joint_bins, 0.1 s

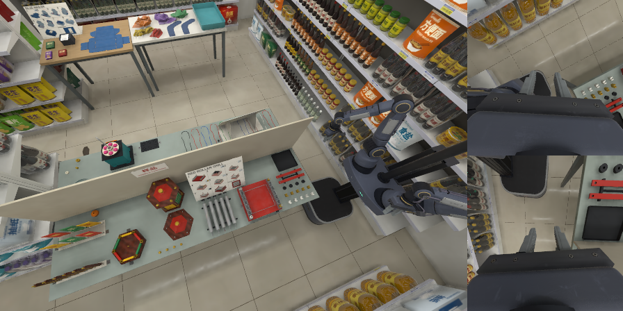R joints 22 3 -22 118 -8 55 -139, 259 -400 253, -3 20 -98, 98 17 0, 37. L joints -23 -10 16 129 -35 80 109, 263 202 383, 19 33 -93, 87 -50 0, 37. Torso joints 582. Base. Camera 1231 58 1399, -16 -41 -90, -96 28 5

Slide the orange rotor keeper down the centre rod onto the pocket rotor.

128 128 128 128 128 128 127 86 128 128 128 128 128 128 128 86 128 128 137 122
